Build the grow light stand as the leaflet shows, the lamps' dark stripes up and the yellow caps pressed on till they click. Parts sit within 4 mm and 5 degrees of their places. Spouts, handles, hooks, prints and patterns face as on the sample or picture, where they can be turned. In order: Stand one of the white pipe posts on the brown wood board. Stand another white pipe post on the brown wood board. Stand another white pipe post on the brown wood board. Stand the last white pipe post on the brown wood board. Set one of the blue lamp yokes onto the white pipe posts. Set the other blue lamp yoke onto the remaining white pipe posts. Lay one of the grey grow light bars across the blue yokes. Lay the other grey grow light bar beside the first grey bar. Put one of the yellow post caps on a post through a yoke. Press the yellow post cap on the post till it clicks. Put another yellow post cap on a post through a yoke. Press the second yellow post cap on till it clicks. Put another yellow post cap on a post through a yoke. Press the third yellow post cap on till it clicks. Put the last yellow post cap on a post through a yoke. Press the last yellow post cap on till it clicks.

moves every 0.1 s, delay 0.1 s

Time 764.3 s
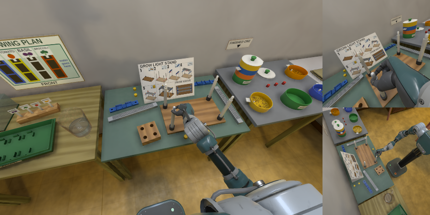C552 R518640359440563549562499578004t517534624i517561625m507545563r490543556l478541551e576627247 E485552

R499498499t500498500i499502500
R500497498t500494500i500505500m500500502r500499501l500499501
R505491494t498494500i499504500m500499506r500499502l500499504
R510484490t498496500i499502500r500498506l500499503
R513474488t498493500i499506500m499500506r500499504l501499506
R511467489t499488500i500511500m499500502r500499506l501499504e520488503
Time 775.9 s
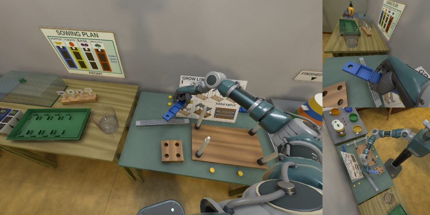C552 R527634361478593472422500562018t516525624i516570625m506545563r490543556l478541551e599587291 E485552

R534478472499481500500
R535483471499482500500
R536489470499482500500
R537494470499482500500e516480486
R535501472499482500500
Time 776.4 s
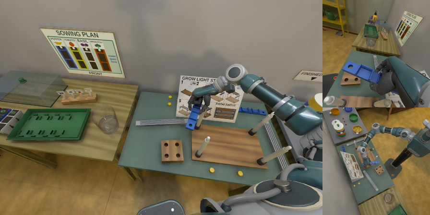C552 R545626346487593466406500534018t516525624i516570625m506545563r490543556l478541551e608578283 E485552

R530506477499483500500
R519508485500487500500
R509507492500491500500
Rt501511498i501489498
Rt501506499i500493499
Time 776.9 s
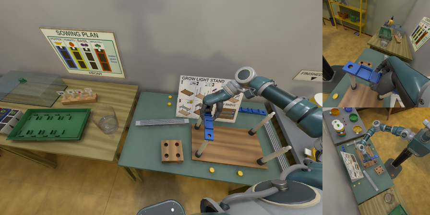C552 R554630339494593464401499514018t516525624i516570625m506545563r490543556l478541551e610576281 E485552

hold
hold
Rm500500501
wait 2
R499503499500498500500
R499506499501496500500
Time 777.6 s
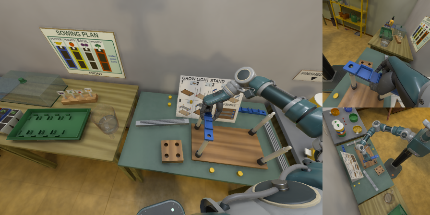C552 R554630339494593464401500514019t516524624i515570625m506545564r490543556l478541551e610576282 E485552

R499509499
R499510499
R499510498
R499509498
R499506498
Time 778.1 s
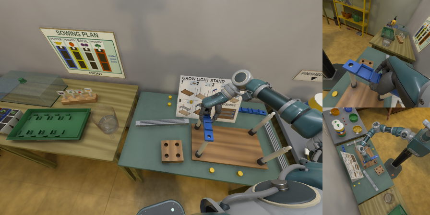C552 R554635339495593464401499511019t516524624i515570625m506545564r490543556l478541551e608579282 E485552

hold
hold
Rt499507498
hold
hold
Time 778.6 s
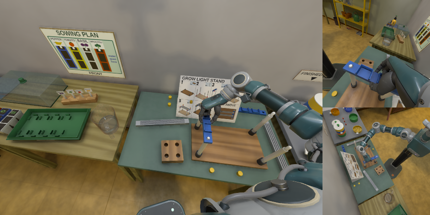C552 R554636339495593464401499511019t516524624i515570625m506545564r490543556l478541551e608579282 E485552

hold
R499502499
R499505499
R499506499501499499500
R500505499
R499503498
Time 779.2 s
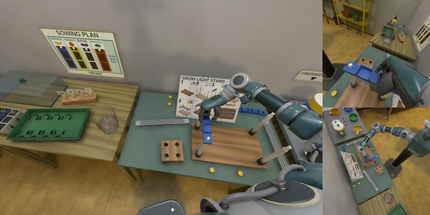C552 R554638340496593465401500510019t516524624i515570625m506545564r490543556l478541551e608580282 E485552

hold
Rt500509499i501491498
Rt501511498i502490497
Rt500509498i501492498
Rt500503500i500497500
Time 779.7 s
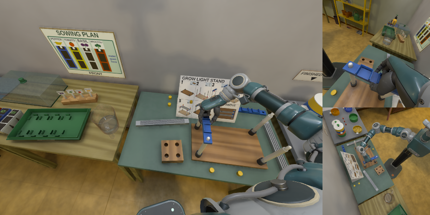C552 R554638340496594465401500510018t516524624i515569625m506545564r490543556l478541551e608580282 E485552

R500502498t500499500i500501501
Rt500498500i500502501
Rt500498500i500502500
Rt500497500i500502500
Rt500496500i500504500
